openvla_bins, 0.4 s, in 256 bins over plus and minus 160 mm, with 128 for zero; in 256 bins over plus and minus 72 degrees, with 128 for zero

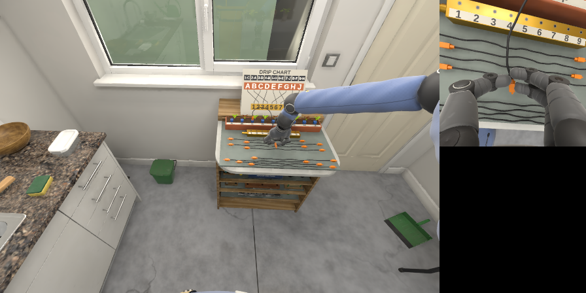R 327 -22 1114, 7 40 91, 99 -10 -4, 1, tips 0 -14 159, 15 4 160, -15 14 160. Base. Camera 1710, 0 -68 -73

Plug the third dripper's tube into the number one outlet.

87 87 140 172 148 141 0 128 129 127 128 126 127 128 126 127 128 128 128
